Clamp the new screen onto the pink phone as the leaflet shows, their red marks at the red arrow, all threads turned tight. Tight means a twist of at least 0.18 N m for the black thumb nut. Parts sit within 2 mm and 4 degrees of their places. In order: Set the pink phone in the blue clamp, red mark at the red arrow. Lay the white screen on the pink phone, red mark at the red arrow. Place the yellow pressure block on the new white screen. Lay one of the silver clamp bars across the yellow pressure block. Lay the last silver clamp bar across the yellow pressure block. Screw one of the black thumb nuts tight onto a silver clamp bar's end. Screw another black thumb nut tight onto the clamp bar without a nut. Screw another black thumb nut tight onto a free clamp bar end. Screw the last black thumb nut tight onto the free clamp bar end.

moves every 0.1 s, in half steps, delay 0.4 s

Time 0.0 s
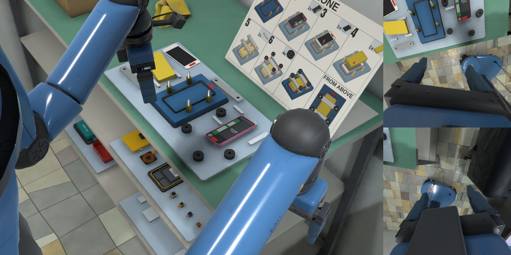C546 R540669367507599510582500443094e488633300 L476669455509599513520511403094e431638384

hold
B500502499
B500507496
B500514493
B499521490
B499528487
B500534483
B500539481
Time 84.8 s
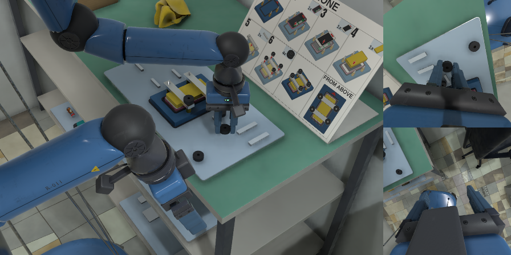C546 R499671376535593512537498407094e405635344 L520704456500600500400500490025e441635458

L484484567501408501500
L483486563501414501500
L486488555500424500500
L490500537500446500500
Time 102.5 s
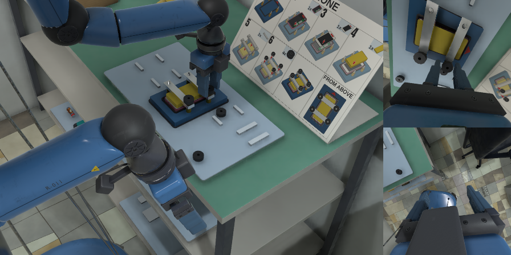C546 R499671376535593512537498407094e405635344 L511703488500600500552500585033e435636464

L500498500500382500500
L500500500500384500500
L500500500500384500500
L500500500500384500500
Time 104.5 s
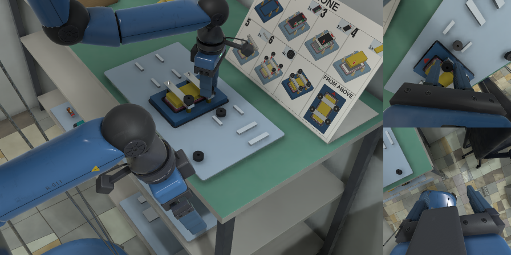C546 R499671376535593512537498407094e405635344 L511703488500600500462500408033e435636464

L499500499500614500494
L499500499500614500500
L499500499500616500500
L499500499500616500500
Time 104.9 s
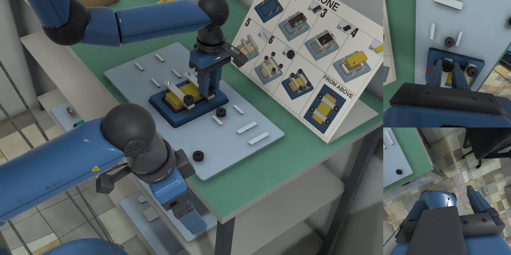C546 R499671376535593512537498407094e405635344 L512703488500600500410500455026e436636464

L499500499499616501500
L497500497499616501500
L497500497500616500500
L496500498500616500500
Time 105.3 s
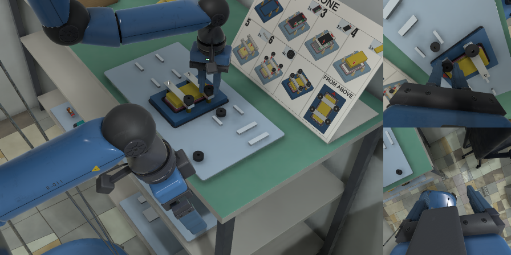C546 R499671376535593512537498407094e405635344 L512703488500600500409500541026e436636464

L497500500499614501500
L497500500499614501500
L497500500500616500500
L497500500500616500500
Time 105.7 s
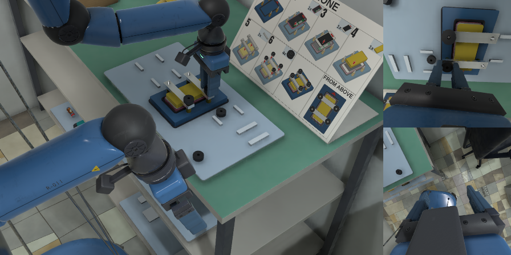C546 R499671376535593512537498407094e405635344 L512703488500600500474500597026e435636464

L497500500500616500500
L497500500500616500500
L499500501500614500500
L499500501500614500500
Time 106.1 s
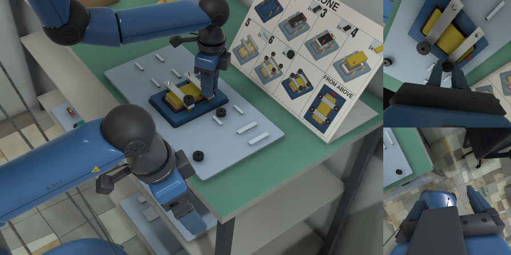C546 R499671376535593512537498407094e405635344 L512703488500600500558500581026e436636464

L499500501500616500500
L499500501500616500500
L499500501500616500500
L499500501500608500510
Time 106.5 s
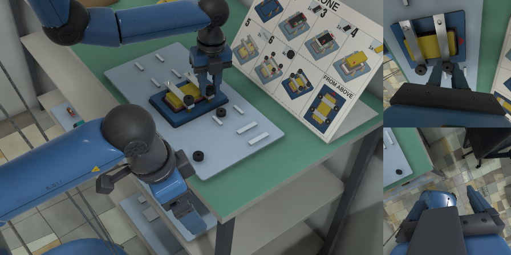C546 R499671376535593512537498407094e405635344 L512703488500600500600500506026e436636464

L499500501500570500507
L500500500500520500500
L500498500500456500500
L501498501500406500500
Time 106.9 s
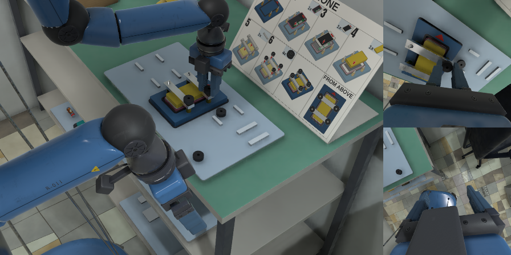C546 R499671376535593512537498407094e405635344 L511703488500600500568500427026e435636464

L500500500500388500500
L500500500500384500500
L500500500500382500500
L500498500500382500500
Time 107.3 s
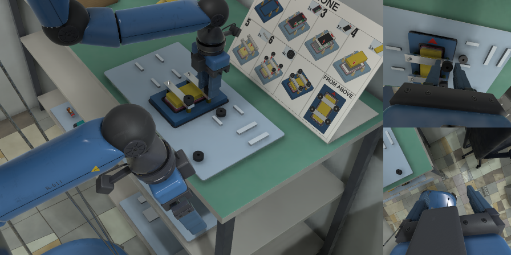C546 R499671376535593512537498407094e405635344 L511703488500600500572500430033e435636464

L500498500500384500500
L500500500500384500500
L500500500500384500500
L500500500500384500500
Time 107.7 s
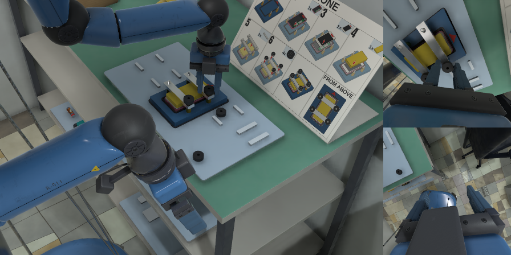C546 R499671376535593512537498407094e405635344 L512703488500600500599500512033e435636464

L500500500500382500500
L499500499499382501500
L500500500499384501500
L500498500500384500500
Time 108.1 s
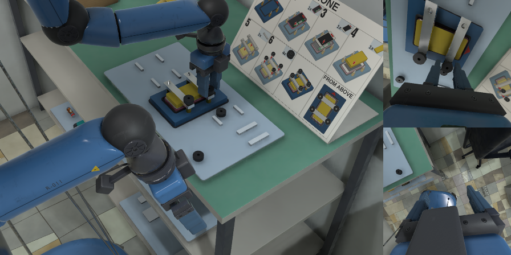C546 R499671376535593512537498407094e405635344 L512703488500600500553500585033e435636464

L500498500500384500500
L500500500500384500500
L500500500500382500500
L500500500500382500500
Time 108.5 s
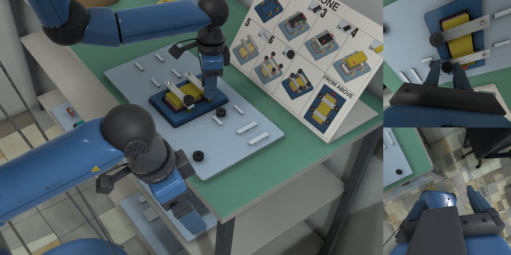C546 R499671376535593512537498407094e405635344 L512703488500600500466500594033e436636464

L500500500500384500500
L500500500500384500500
L500498500500382500500
L500498500500390500485
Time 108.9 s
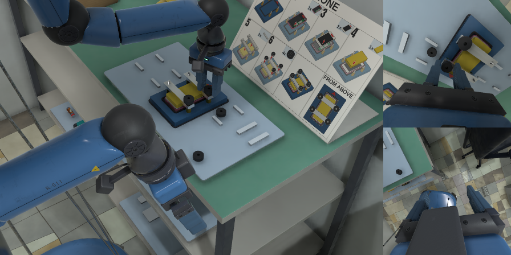C546 R499671376535593512537498407094e405635344 L512703488500600500405500532033e436636464

L500500500500434500500
L499500499500478500500
hold
hold
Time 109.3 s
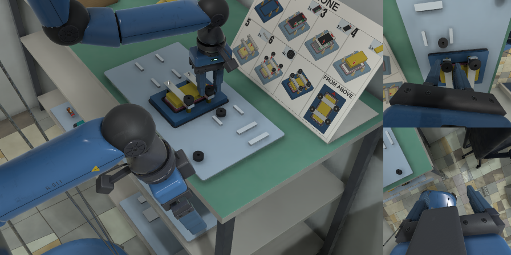C546 R499671376535593512537498407094e405635344 L512703488500600500415500447033e436636464

hold
L499500499500508500500
L499500499500550500500
L500500500500594500490
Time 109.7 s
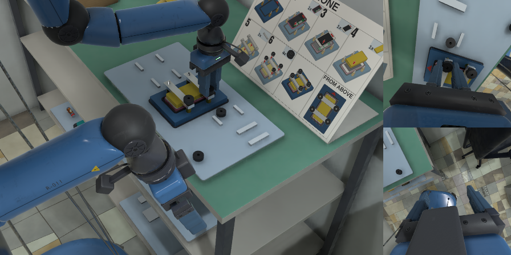C546 R499671376535593512537498407094e405635344 L512703488500600500427500431025e435636464

L497500500500612500500
L497500500500614500500
L499500499500616500500
L499500499500616500500
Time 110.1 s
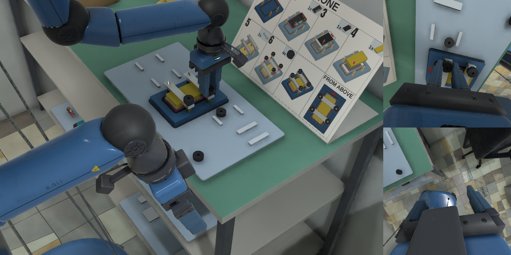C546 R499671376535593512537498407094e405635344 L512703488500600500412500453024e436636464

L499500499500616500500
L497500500499616501500
L497500500499616501500
L499500499500616500500
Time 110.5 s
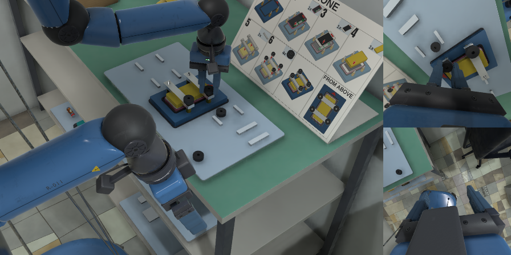C546 R499671376535593512537498407094e405635344 L512703488500600500408500538024e435636464

L499500499500616500500
L497500500500616500500
L497500500500616500500
L497500500500614500500
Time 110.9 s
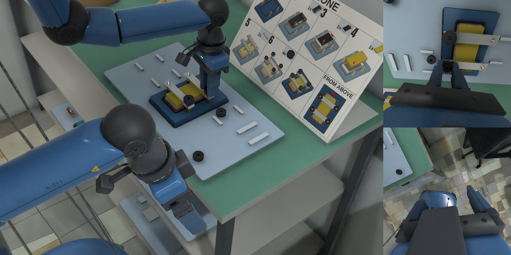C546 R499671376535593512537498407094e405635344 L512703488500600500471500596024e435636464

L499500499500616500500
L497500500500616500500
L497500500500616500500
L497500500500612500500
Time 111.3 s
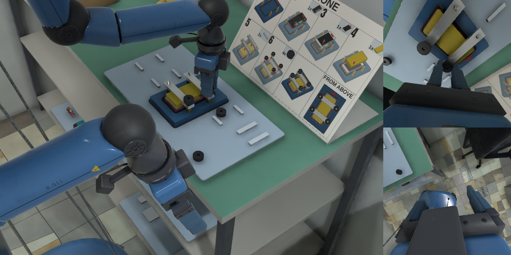C546 R499671376535593512537498407094e405635344 L512703488500600500556500583024e436636464

L499500499500588500500
L499500499500560500500
L497500500500532500500
L497500500500514500500
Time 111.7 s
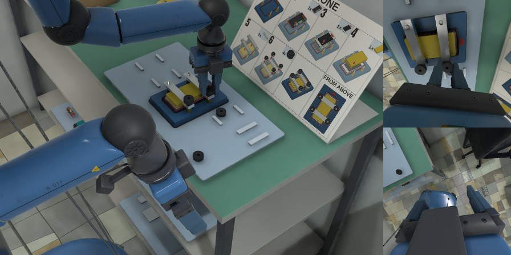C546 R499671376535593512537498407094e405635344 L512703488500600500598500521024e436636464

hold
hold
L497500500500528500500
L499500499500546500513
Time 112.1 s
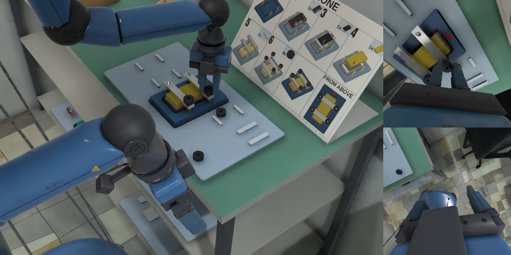C546 R499671376535593512537498407094e405635344 L512703488500600500597500475024e436636464

L499500499500536500500
hold
L499500501
hold
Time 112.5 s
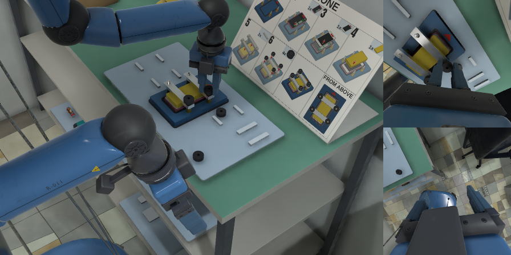C546 R499671376535593512537498407094e405635344 L512703488500600500595500468025e435636464

hold
L500496500
L501478499
L500458494500496500500
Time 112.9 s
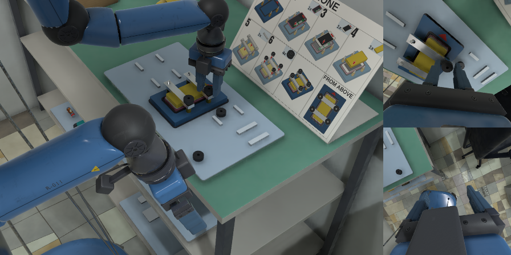C546 R499671376535593512537498407094e405635344 L511703488500600500589500454037e435636464

L497452467500474500500
L491458435500450500500
L484476408500432500500
L483492392499420501500
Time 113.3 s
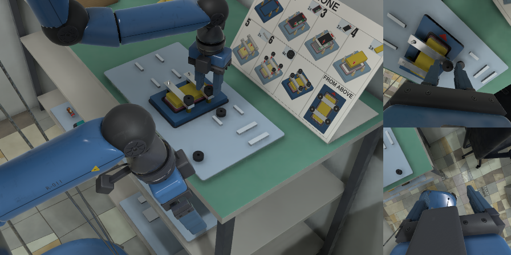C546 R499671376535593512537498407094e405635344 L512700488500600500589500454037e435637464

L481500389499416501500
L483502392500418500500
L485508396500420500500
L486520403497426500500
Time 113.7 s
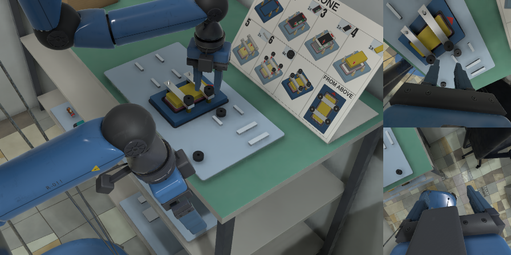C546 R499671376535593512537498407094e405635344 L509693472500600500600500494037e429638460

L491542435497450500500
L495560469499476501500
L499558490
L499546499
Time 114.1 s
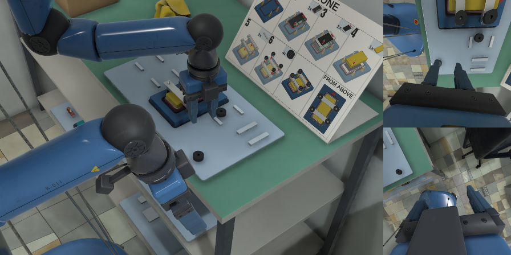C546 R499671376535593512537498407094e405635344 L506694448500600501585499553037e426638457

L500526500499500499500
hold
hold
hold
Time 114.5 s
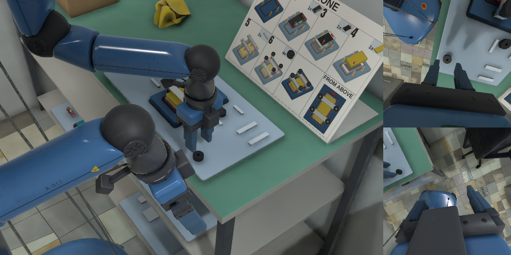C546 R499671376535593512537498407094e405635344 L505706441499600500574500567037e427638457

hold
hold
hold
L500518500
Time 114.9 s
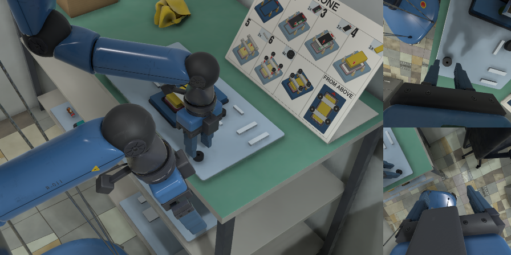C546 R499671376535593512537498407094e405635344 L505708441500600500574500567037e427638457

L501534499
L501532499
L500522500
L500512500
L500504500500500500483
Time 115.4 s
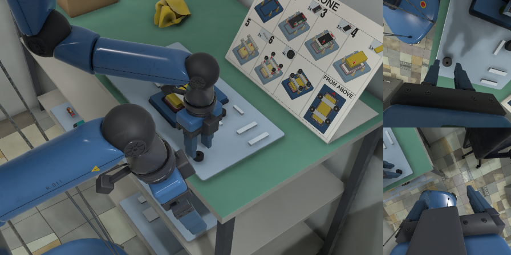C546 R499671376535593512537498407094e405635344 L505709441500600500574500567037e427638457

hold
hold
hold
hold
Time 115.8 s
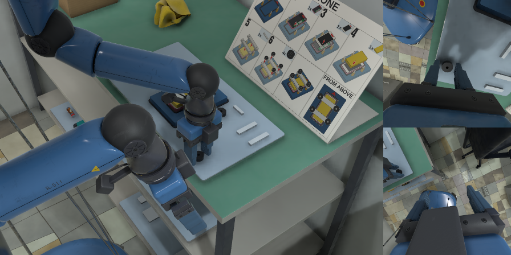C546 R499671376535593512537498407094e405635344 L505715441500600500574500567037e429638456

hold
L500496500500500500494
L500478500
L499456501500498500500
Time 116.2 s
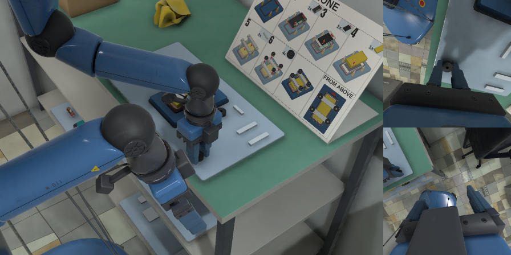C546 R499671376535593512537498407094e405635344 L505715441500600500574500567024e429638456

L498434507500488500500
L500420514500474500500
L498438530500446500500
L494464544501418501500
L496484551501404501500
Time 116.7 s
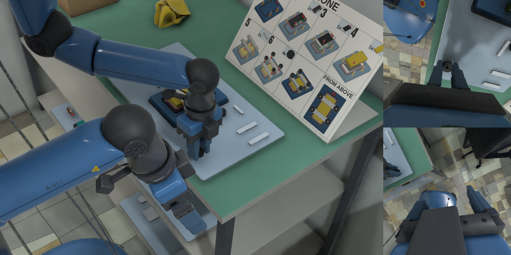C546 R499671376535593512537498407094e405635344 L505708442500600500573500568024e427638457

L497494552500402500500
L496500551500402500500
L494500552500402500500
L494500552500402500500
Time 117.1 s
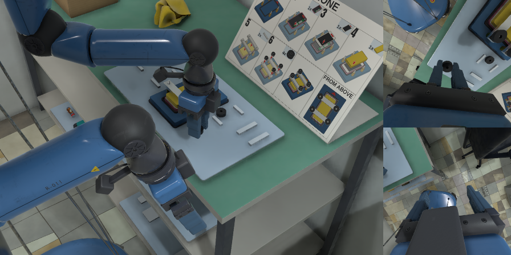C546 R499671376535593512537498407094e405635344 L504696449500600500533500594024e424638458

L496500551500400500500
L496500551501400501500
L496500551501402501500
L496500551501402499500
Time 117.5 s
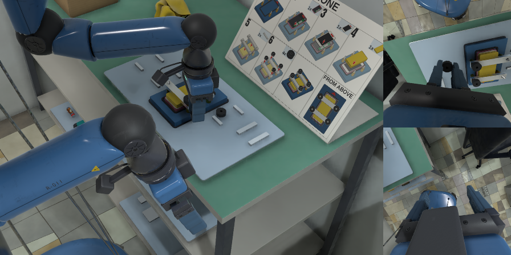C546 R499671376535593512537498407094e405635344 L503696461500600499459501591024e423638459

L494498552501402499500
L494498552500402500500
L496500551501402501500
L496500551501402501500
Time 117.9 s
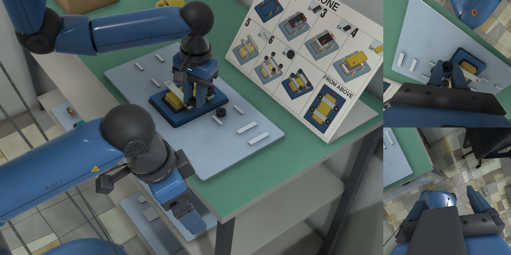C546 R499671376535593512537498407094e405635344 L502696472500600499407500538024e423638460

L496500551500402500500
L496498551500400500500
L494498552503400500500
L494500552503402500500
